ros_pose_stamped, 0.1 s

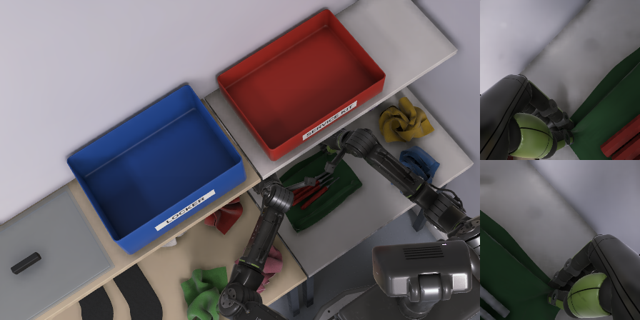R 554 -179 20, 0 0 -100, 98 19 0, 0, tips 14 40 125, 20 53 126, 4 52 126, -13 47 122, -28 49 109. L 550 26 20, -1 0 -100, -98 18 1, 0, tips 15 -39 125, 23 -51 126, 3 -47 125, -12 -47 122, -28 -49 109. Base. Camera -57 321 1932, 36 -13 -92, -55 -83 -10
right_pose: {position: {x: 0.5545, y: -0.1795, z: 0.0199}, orientation: {x: 0.637, y: 0.771, z: -0.002, w: 0.000}}
right_gripper: {position: 0.0000}
right_thumb: {thumb_x: 0.0137, thumb_y: 0.0398, thumb_z: 0.1252}
right_index: {index_x: 0.0198, index_y: 0.0529, index_z: 0.1263}
right_middle: {middle_x: 0.0037, middle_y: 0.0515, middle_z: 0.1259}
right_ring: {ring_x: -0.0125, ring_y: 0.0473, ring_z: 0.1218}
right_little: {little_x: -0.0279, little_y: 0.0489, little_z: 0.1092}
left_pose: {position: {x: 0.5502, y: 0.0256, z: 0.0196}, orientation: {x: 0.641, y: -0.768, z: -0.005, w: 0.004}}
left_gripper: {position: 0.0000}
left_thumb: {thumb_x: 0.0154, thumb_y: -0.0389, thumb_z: 0.1254}
left_index: {index_x: 0.0226, index_y: -0.0513, index_z: 0.1260}
left_middle: {middle_x: 0.0025, middle_y: -0.0475, middle_z: 0.1249}
left_ring: {ring_x: -0.0125, ring_y: -0.0472, ring_z: 0.1219}
left_little: {little_x: -0.0276, little_y: -0.0488, little_z: 0.1092}
base: {forward: 0.0000, left: 0.0000, turn_left: 0.000}

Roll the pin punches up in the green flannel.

right_pose: {position: {x: 0.5665, y: -0.1807, z: 0.0206}, orientation: {x: 0.637, y: 0.771, z: -0.002, w: 0.002}}
right_thumb: {thumb_x: 0.0177, thumb_y: 0.0695, thumb_z: 0.1117}
right_index: {index_x: 0.0195, index_y: 0.0343, index_z: 0.1182}
right_middle: {middle_x: 0.0046, middle_y: 0.0426, middle_z: 0.1214}
right_ring: {ring_x: -0.0125, ring_y: 0.0479, ring_z: 0.1218}
right_little: {little_x: -0.0278, little_y: 0.0496, little_z: 0.1092}
left_pose: {position: {x: 0.5634, y: 0.0274, z: 0.0194}, orientation: {x: 0.641, y: -0.767, z: -0.005, w: 0.002}}
left_gripper: {position: 0.0003}
left_thumb: {thumb_x: 0.0180, thumb_y: -0.0690, thumb_z: 0.1119}
left_index: {index_x: 0.0190, index_y: -0.0330, index_z: 0.1178}
left_middle: {middle_x: 0.0043, middle_y: -0.0410, middle_z: 0.1212}
left_ring: {ring_x: -0.0125, ring_y: -0.0474, ring_z: 0.1218}
left_little: {little_x: -0.0277, little_y: -0.0490, little_z: 0.1092}
base: {forward: 0.0000, left: -0.0001, turn_left: 0.000}
